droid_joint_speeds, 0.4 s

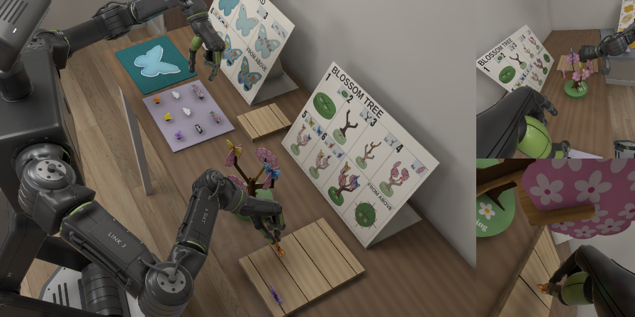R joints 66 58 -85 118 16 -86 47, 503 -326 77, 15 -61 -78, 99 14 8, 0, tips 15 42 125, 16 54 126, 6 44 65, -10 41 58, -22 40 53. L joints 67 43 -42 94 101 -87 8, 463 135 253, -37 -29 -88, -65 76 3, 29, tips 15 -17 124, 15 -77 126, 6 -43 74, -10 -40 66, -21 -39 59. Torso joints 444. Base. Camera 207 -916 1144, 21 62 -76, 94 -33 0

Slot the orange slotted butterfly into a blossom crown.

[0.42, 0.16, 0.04, 0.00, 0.91, 0.29, -0.93, 1.00, 0.000, 0.000, 0.000, 0.000, 0.000, 0.000, 0.000, 0.000, 0.000, 0.000, 0.000, 0.000, 0.000, 0.000, 0.000, 0.01, 0.00, 0.00, 0.00, 0.00, -0.01, 0.00, 0.70, 0.000, 0.000, 0.000, 0.000, 0.000, 0.000, 0.000, 0.000, 0.000, 0.000, 0.000, 0.000, 0.000, 0.000, 0.000, -0.003, 0.000, 0.000, 0.000]
